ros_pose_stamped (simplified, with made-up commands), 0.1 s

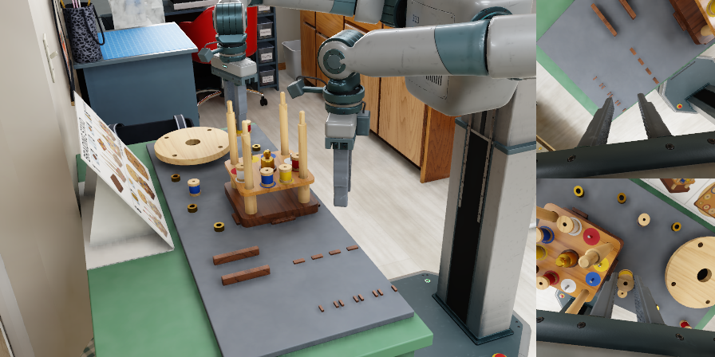R 599 -99 185, 1 -1 -100, 34 -94 1, 28. L 525 366 213, 0 0 -100, -51 -86 0, 45. Base. Camera 917 1204 749, -25 -84 -48, -95 31 -5
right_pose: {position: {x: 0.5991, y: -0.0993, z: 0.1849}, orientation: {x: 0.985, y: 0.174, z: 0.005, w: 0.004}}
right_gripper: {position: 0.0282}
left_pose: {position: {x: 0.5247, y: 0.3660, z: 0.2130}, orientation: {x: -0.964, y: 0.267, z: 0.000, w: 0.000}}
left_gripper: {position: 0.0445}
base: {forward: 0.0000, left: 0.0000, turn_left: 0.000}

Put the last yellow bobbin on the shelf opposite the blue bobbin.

right_pose: {position: {x: 0.5759, y: -0.0547, z: 0.1891}, orientation: {x: 0.991, y: 0.131, z: -0.001, w: 0.002}}
right_gripper: {position: 0.0228}
left_pose: {position: {x: 0.5249, y: 0.3660, z: 0.2132}, orientation: {x: -0.964, y: 0.267, z: 0.000, w: 0.000}}
base: {forward: 0.0000, left: 0.0001, turn_left: 0.000}
